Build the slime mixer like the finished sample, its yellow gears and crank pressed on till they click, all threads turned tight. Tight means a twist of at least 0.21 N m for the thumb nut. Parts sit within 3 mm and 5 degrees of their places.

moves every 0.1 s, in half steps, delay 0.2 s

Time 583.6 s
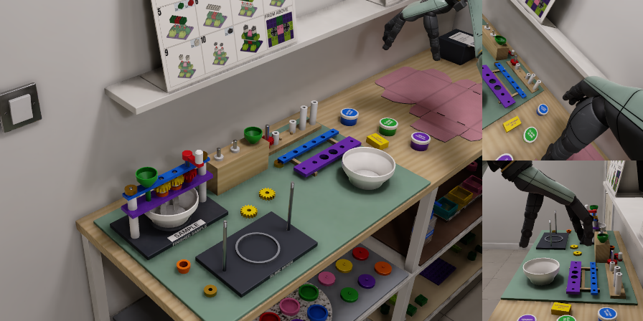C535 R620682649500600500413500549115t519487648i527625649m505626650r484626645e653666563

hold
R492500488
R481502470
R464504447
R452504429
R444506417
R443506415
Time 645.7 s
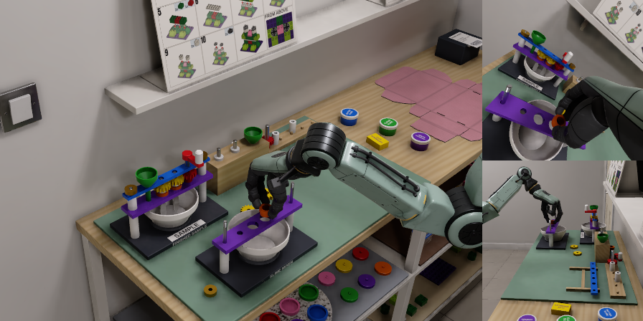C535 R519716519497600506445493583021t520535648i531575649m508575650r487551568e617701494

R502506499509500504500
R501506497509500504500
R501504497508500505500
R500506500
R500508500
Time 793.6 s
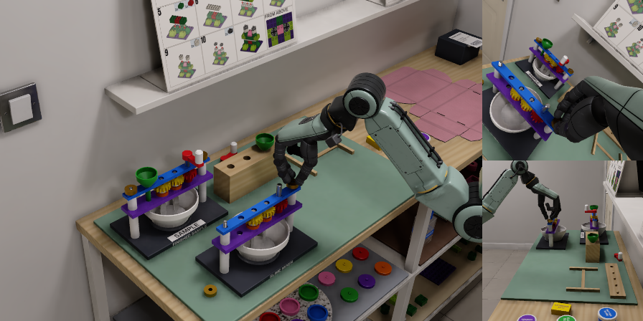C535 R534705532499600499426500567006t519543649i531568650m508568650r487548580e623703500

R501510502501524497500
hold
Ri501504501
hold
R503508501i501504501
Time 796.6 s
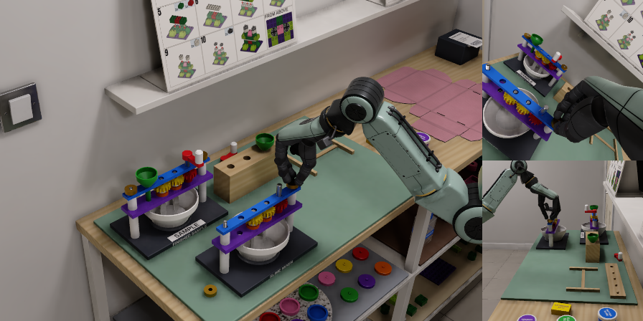C535 R534705532499600500436500577006t519543649i531567650m508569650r487548580e622702499

R501496502501504497500
R502496503501458497500i500505501
R502498503499428498500i500501500
R504498502500416500500i500498499
R501498502501416502500i500497499
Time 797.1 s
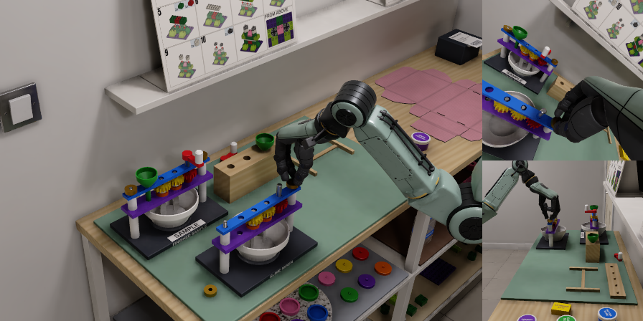C535 R534705532501600499428501569008t519543649i531572651m508569650r487548580e622702500

R498498501499416503500
R499500503498416501500
R499500503498414501500
R499498503498412501500
R499498503497408499500
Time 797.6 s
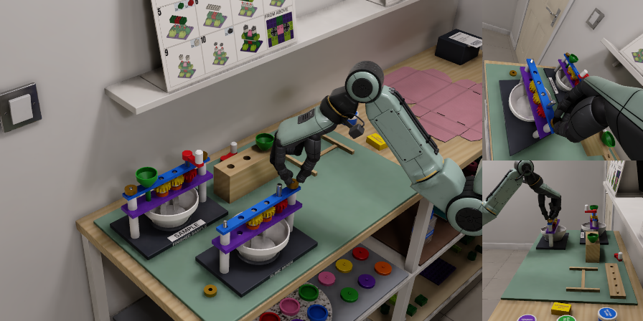C535 R534705533501600501400501496007t519543649i531569650m508569650r487548580e622702508

R499502503499420498500
R499508503500458500500
R500512500498504501500
R503512498499550498500
R503512498499582498500
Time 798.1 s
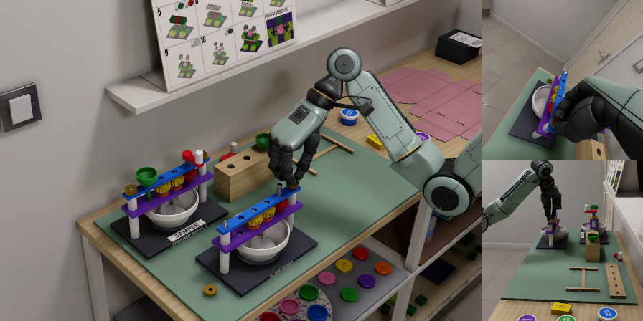C535 R534705533499600500414500449006t519543649i531568649m508569650r487548580e616698515

R502512499499590498500
R502512499501588497500i500502501
R502512499501588497500
R502512499501586497500
R502512499501586497500i501503502
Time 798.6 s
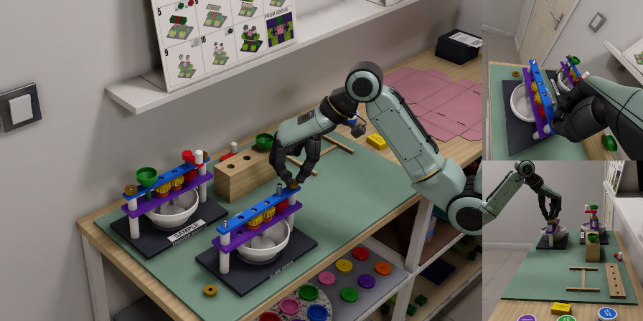C535 R534706533500600500403500524006t519543649i530567649m508569650r487548580e625703504

R500512500499586498500
R500512500499586498500
R500510500501574497500i501504501
R500502500501544497500i501505501m500499500
R500498500501504497500
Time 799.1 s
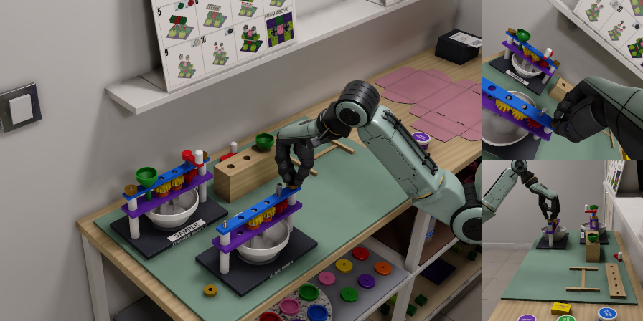C535 R533705532499600499446500584006t519543649i531567650m508569650r487548580e620702499

R501496502501460497500i500505501
R504498502499428498500i500501500
R504498502498416501500i499498499m500501500
R501498502499416503500
R499498503499416503500
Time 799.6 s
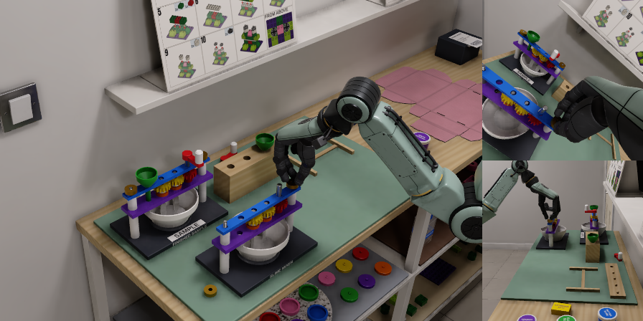C535 R534705532501600499418501557007t519543649i531571650m508568650r487548580e624703501

R499500503500416500500i500499500
R499500503500414500500
R499498503498412501500
R500498504497410499500
R499502503497422499500
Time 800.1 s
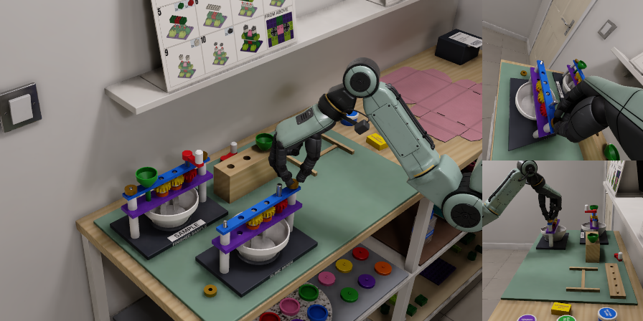C535 R534705533501600501402501479007t519543649i531569650m508569650r487548580e620701510

R498508501498456501500
R500512500500502500500
R502512499499552498500
R502512499499584498500
R503512501501590497500
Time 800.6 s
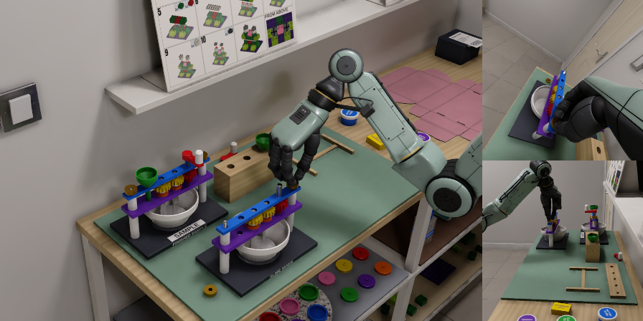C535 R534706533500600500408500460006t519543649i530567649m508569650r487548580e618700513

R502512499501588497500i501503501m500499500
R502512499501586497500
R502512499501586497500
R502512499499586498500
R500512500499586498500
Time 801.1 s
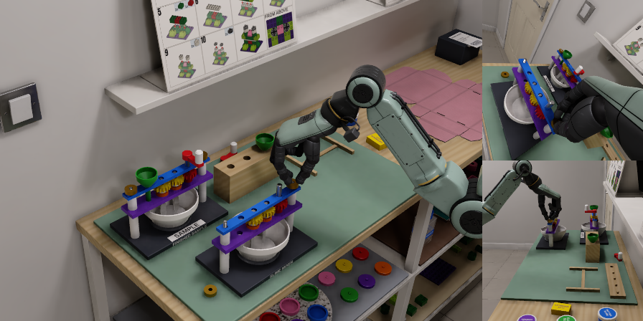C535 R534706532500600499408500539006t519543649i531567649m508569650r487548580e625703503

R500512500501586497500i500504502
R499512498501576497500m500500501
R502512499501544497500
Ri501505502
hold
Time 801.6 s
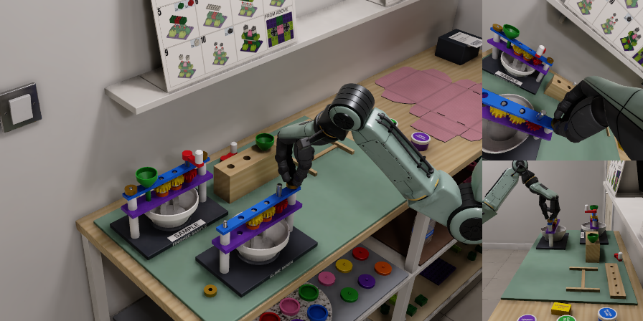C535 R533706532499600500451500587005t519543649i530567650m508568650r487548580e619702499

Ri501506501
R500510500
R500504500
R501498502499490498500m500501500
R501498502500458500500i501505501
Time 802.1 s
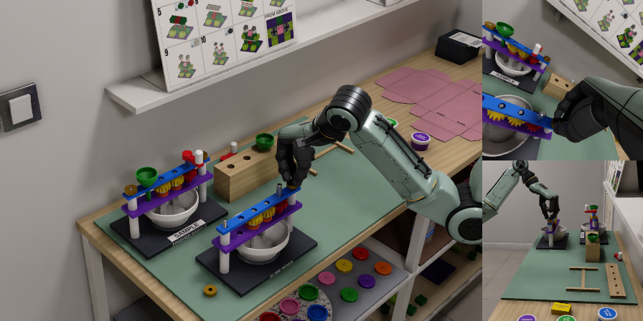C535 R534705532500600500451500587006t519543649i531569650m508568650r487548580e619702499

R501498502500428500500i500501500
R504496502498418501500i500497499
R504498502498416501500i499496499
R499500503499416503500
R498500504499416503500
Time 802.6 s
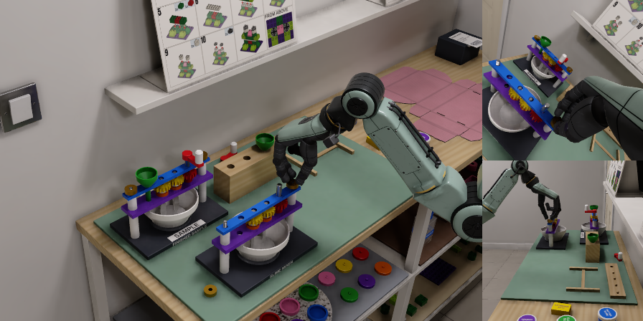C535 R534705532501600500410501543007t519543649i531570650m508569650r487548580e625703502

R499498503498414501500i500499500
R499498503500412500500
R499500503500410500500
R499502503497422499500
R499506503497456499500
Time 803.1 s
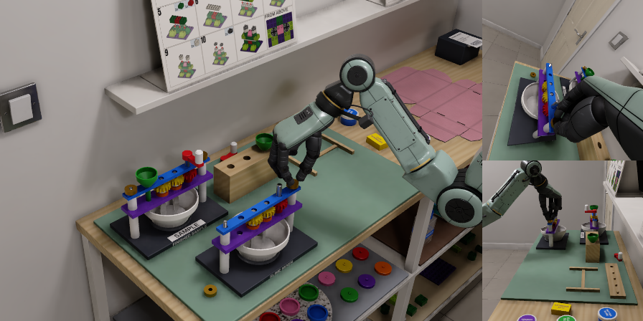C535 R534705533500600501407501462007t519543649i531569650m508569650r487548580e618700513

R501510502499502498500
R503512498499552498500
R503512498499584498500
R502510499501590497500i500502501
R502512499501588497500m500499500
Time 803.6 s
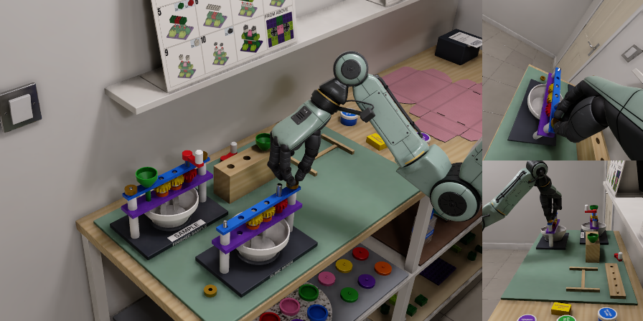C535 R534706533500600499403500476006t519543649i530567649m508569650r487548580e620701511

R502512499502586499500i501502501
R502512499502586499500i501503501
R502512499501586497500
R500512500499586498500i501504501
R500512500499586498500
